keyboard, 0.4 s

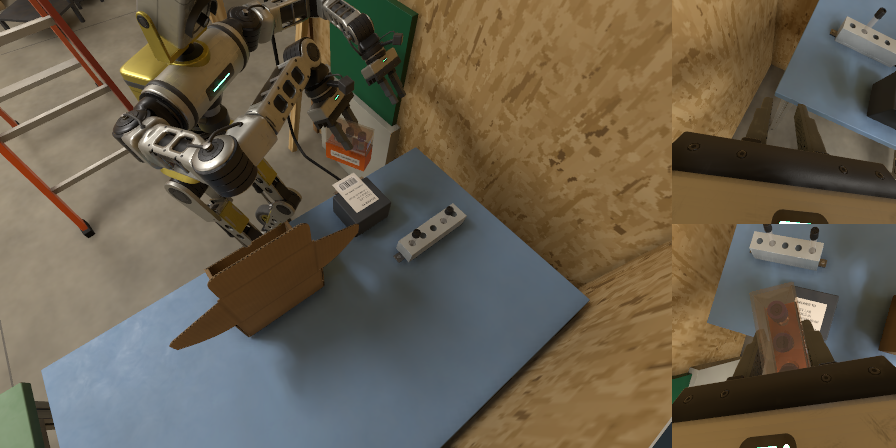R 36 574 573, 51 82 -26, -45 0 -89, 44. L 181 649 816, 56 68 -48, -65 0 -76, 29. Base. Camera 1656, 0 86 50, 100 1 0

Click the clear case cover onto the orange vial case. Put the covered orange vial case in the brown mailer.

R> x10 B -2 0 -0.1
